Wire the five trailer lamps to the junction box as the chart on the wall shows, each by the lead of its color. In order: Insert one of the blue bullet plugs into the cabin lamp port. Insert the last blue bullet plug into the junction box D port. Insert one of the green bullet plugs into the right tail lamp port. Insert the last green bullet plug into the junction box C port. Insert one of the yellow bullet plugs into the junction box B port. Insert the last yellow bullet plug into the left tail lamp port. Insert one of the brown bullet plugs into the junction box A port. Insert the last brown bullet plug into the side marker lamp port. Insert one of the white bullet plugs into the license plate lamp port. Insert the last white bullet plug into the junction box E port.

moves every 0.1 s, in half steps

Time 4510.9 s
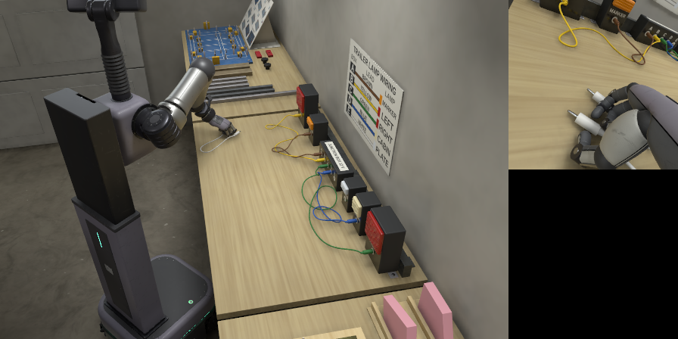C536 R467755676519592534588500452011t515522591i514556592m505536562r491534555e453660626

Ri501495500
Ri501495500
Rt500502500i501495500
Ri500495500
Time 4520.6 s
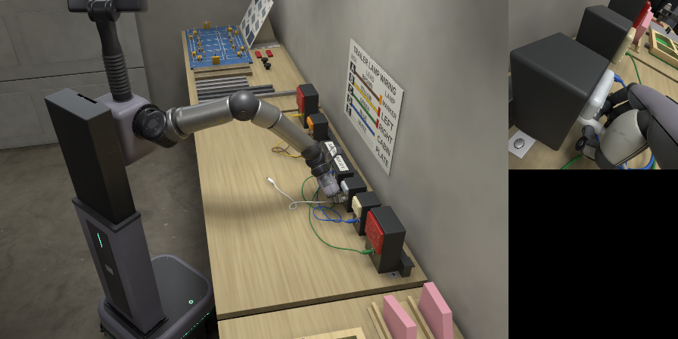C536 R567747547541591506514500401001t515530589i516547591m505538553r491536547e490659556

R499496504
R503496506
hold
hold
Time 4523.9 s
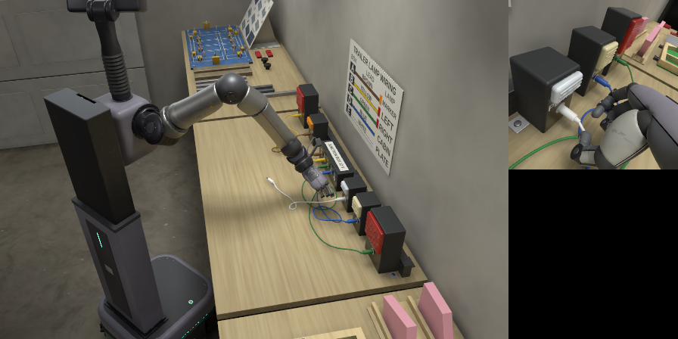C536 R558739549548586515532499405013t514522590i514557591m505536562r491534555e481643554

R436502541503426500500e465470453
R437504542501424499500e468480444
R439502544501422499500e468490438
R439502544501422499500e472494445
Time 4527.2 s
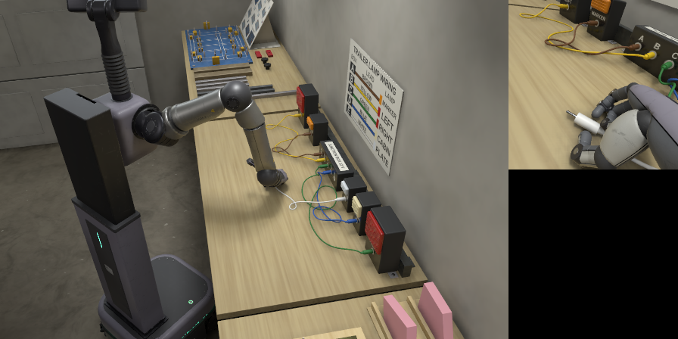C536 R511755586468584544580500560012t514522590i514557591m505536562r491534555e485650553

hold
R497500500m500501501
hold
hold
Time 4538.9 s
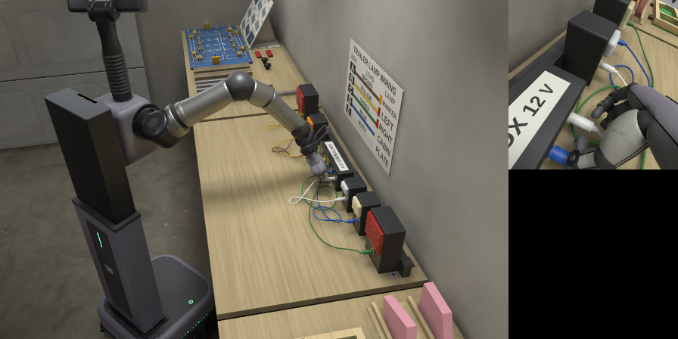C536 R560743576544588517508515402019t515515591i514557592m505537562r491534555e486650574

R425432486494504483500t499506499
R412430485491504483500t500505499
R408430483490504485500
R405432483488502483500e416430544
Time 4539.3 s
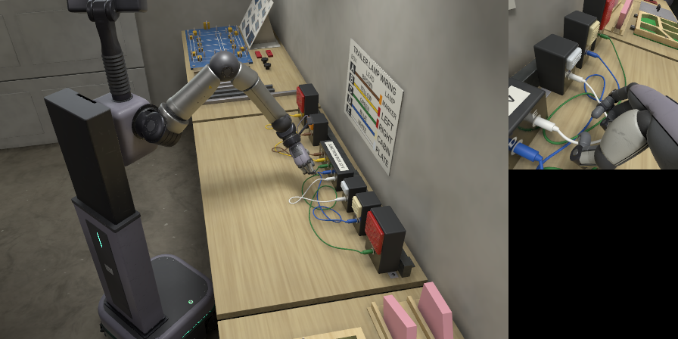C536 R546731573554583513507511401013t514521590i514557592m505537562r491534555e474635579

R405434483487502485500t500501500e412436543
R408438483488502486500
R416442486490502487500
R433454489491500489500
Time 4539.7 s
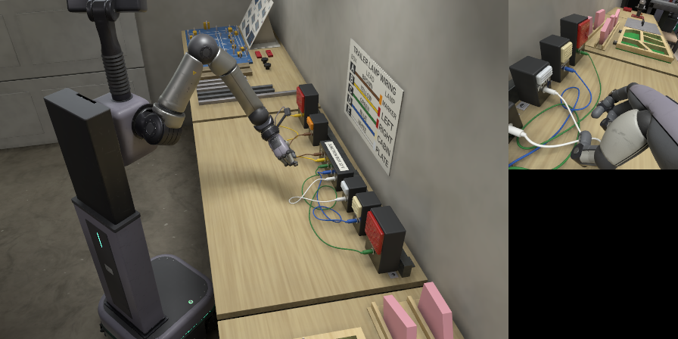C536 R530720570561579507507503400012t514522590i514557592m505537562r491534555e459625585

R453468491493500493500
R473482496
hold
hold
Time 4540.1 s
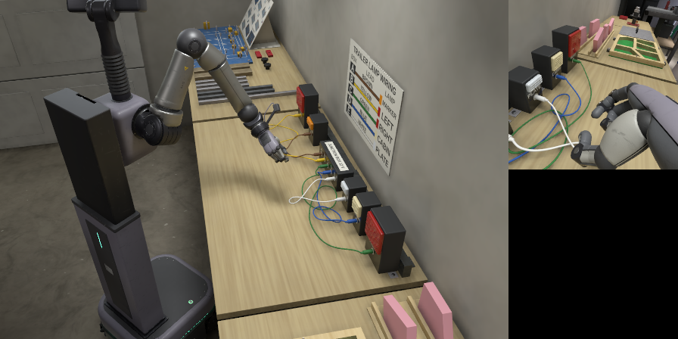C536 R524716569564577505507500400012t514522590i514557592m505537562r491534555e452622586

hold
hold
hold
R497498503
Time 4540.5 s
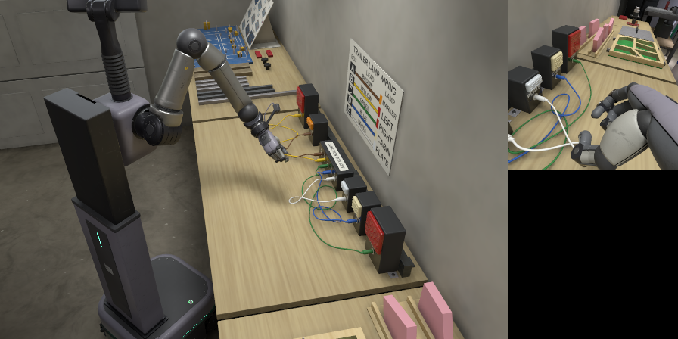C536 R524716569564577505507500400012t514522590i514557592m505537562r491534555e452622586

hold
hold
hold
hold
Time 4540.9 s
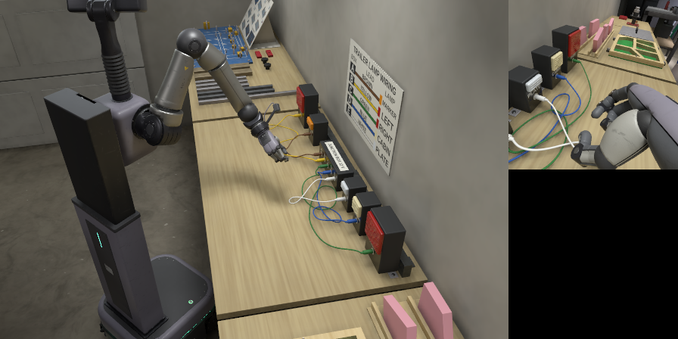C536 R524716569564577505507500400012t514522590i514557592m505537562r491534555e452622587

done
